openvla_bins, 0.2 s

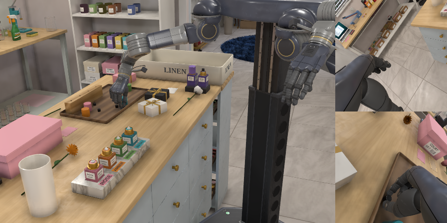R -223 -29 1852, 2 92 39, -41 36 -84, 3, tips 15 34 125, 16 60 126, 6 44 74, -10 40 66, -22 40 59. L 362 -51 1041, 3 91 41, 75 -29 59, 96, tips 15 12 123, 21 -106 124, 4 -106 125, -13 -107 122, -28 -104 102. Base. Camera 737, -3 -91 -40

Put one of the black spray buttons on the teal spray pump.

128 122 125 128 128 128 1 129 131 127 129 125 128 128 128 126 128 128 126 129 128 126 128 128 128 128 128 128 255 128 128 128 128 128 128 128 128 128 128 128 128 128 128 128 128 128 128
